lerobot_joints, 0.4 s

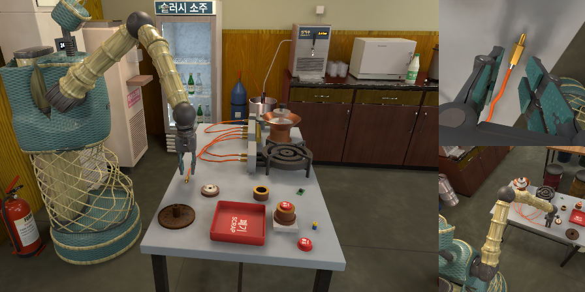R joints 131 1 -44 99 42 -49 28, 673 -591 852, 0 0 -100, -100 2 0, 31. Torso joints 508. Camera 749 -1649 1448, 5 90 -43, 100 -5 0
{"j1.pos": 131.0, "j2.pos": 1.5, "j3.pos": -43.7, "j4.pos": 98.9, "j5.pos": 42.3, "j6.pos": -49.2, "j7.pos": 27.9, "grip.pos": 28, "t1.pos": 507.6}

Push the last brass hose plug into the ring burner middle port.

{"j1.pos": 129.1, "j2.pos": 2.1, "j3.pos": -42.9, "j4.pos": 99.1, "j5.pos": 44.1, "j6.pos": -47.3, "j7.pos": 30.3, "grip.pos": 28, "t1.pos": 507.6}
